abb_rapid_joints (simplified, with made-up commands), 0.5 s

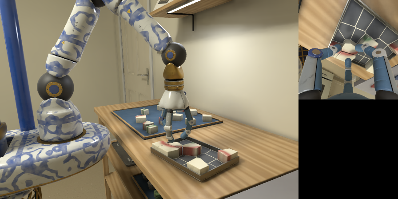R joints 7 22 -30 118 16 44 33, 387 -209 64, -1 1 -100, 17 -99 -1, 39, tips 0 -28 146, 24 14 147, -24 14 147. Torso joints 528. Base. Camera 61 -760 310, 40 90 -19, 91 -41 -4
MoveAbsJ [7.0,22.4,-29.9,118.4,16.0,43.9,33.3], v10, fine, tool0;
g_MoveTo 38.8;
Set_thumb [0.0,-27.5,146.5];
Set_index [23.8,13.6,146.8];
Set_middle [-23.5,13.7,146.8];
Set_torso [527.6];
Set_base [0.0,0.0,0.0];

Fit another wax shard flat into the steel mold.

MoveAbsJ [-8.3,23.5,-29.9,114.3,15.7,46.8,58.6], v300, fine, tool0;
g_MoveTo 48.0;
Set_thumb [0.0,-32.4,146.5];
Set_index [27.9,16.2,146.8];
Set_middle [-28.0,15.9,146.8];
Set_base [0.1,0.0,0.0];
